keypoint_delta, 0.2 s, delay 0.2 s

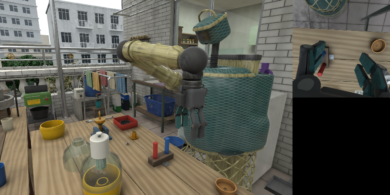R 148 250 539, 1 100 1, 36 0 -93, 80. Camera 390, 0 25 97, 100 0 0

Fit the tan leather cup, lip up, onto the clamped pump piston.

R562503420499501497500499498
